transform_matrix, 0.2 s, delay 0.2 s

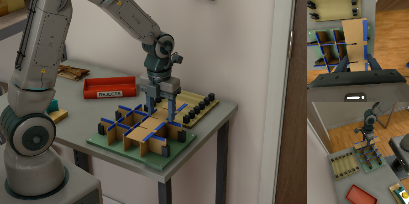R 447 -87 106, 1 0 -100, 17 -99 1, 59. Base. Camera -489 -968 869, 62 61 -49, 68 -73 -4
matrix: 0.985 0.172 0.010 0.447 0.172 -0.985 -0.004 -0.087 0.009 0.006 -1.000 0.106; gripper: 0.059
base: 0.000 0.000 0.000

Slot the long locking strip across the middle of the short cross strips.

matrix: 0.986 0.168 0.012 0.432 0.168 -0.986 -0.005 -0.097 0.011 0.007 -1.000 0.091; gripper: 0.056
